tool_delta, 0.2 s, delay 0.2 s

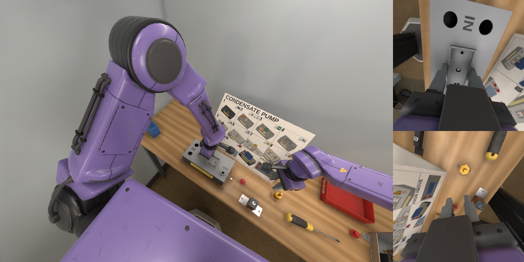R 326 560 155, 0 100 0, -1 0 -100, 26. L 60 600 290, 0 100 0, 56 0 83, 48. Base. Camera 689, 0 80 60, 100 0 0

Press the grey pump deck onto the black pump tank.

R500500500 L500500514499500500490 B500500500
